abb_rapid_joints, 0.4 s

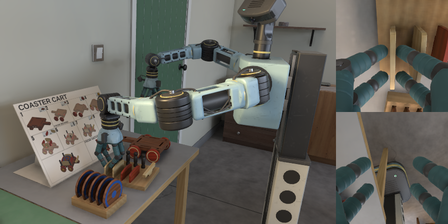R joints 109 36 -118 78 -72 77 -36, 560 -223 158, 1 -1 -100, -30 -95 0, 47, tips 19 -32 131, 19 32 131, -19 31 131, -19 -31 131. L joints 77 50 -87 84 -98 82 -147, 530 283 59, 0 0 -100, -100 2 0, 8, tips 18 12 131, 19 -12 131, -19 -12 131, -19 13 131. Torso joints 684. Base. Camera 91 1117 533, 26 -92 -28, -96 -28 5
T_ROB_R: MoveAbsJ [109.0,36.0,-118.0,78.1,-72.0,77.3,-36.2], vmax, fine, tool0;
T_ROB_R: g_MoveTo 46.9;
T_ROB_R: Set_thumb [18.5,-31.6,131.3];
T_ROB_R: Set_index [18.6,31.6,131.4];
T_ROB_R: Set_middle [-18.6,31.0,130.8];
T_ROB_R: Set_ring [-18.6,-31.5,131.2];
T_ROB_L: MoveAbsJ [76.7,50.1,-87.0,83.9,-97.9,81.8,-147.1], vmax, fine, tool0;
T_ROB_L: g_MoveTo 8.1;
T_ROB_L: Set_thumb [18.4,11.9,131.1];
T_ROB_L: Set_index [18.6,-12.4,131.2];
T_ROB_L: Set_middle [-18.6,-12.4,131.2];
T_ROB_L: Set_ring [-18.6,12.6,131.3];
Set_torso [683.7];
Set_base [0.0,0.0,0.0];

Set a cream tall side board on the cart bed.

T_ROB_R: g_MoveTo 46.8;
T_ROB_R: Set_index [18.6,31.5,131.5];
T_ROB_R: Set_middle [-18.6,30.8,130.9];
T_ROB_R: Set_ring [-18.6,-31.4,131.2];
T_ROB_L: g_MoveTo 0.0;
T_ROB_L: Set_thumb [18.4,3.6,127.8];
T_ROB_L: Set_index [18.6,-0.4,126.5];
T_ROB_L: Set_middle [-18.6,-1.2,126.4];
T_ROB_L: Set_ring [-18.6,0.5,126.6];
Set_base [0.0,-0.1,0.0];
